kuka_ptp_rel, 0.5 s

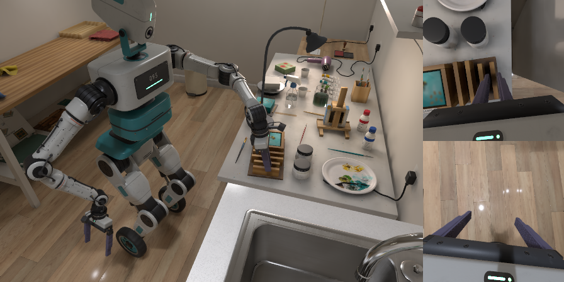R joints -27 53 -52 93 -4 -54 -20, 48 -427 430, 0 -34 -94, -100 0 0, 128. L joints 85 5 -92 49 -105 79 65, 648 78 806, 23 8 -97, 33 -94 0, 21. Torso joints 288. Base. Camera 963 -838 1651, -43 67 -60, 85 53 -2

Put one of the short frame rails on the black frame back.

L: GRIP(0.5)
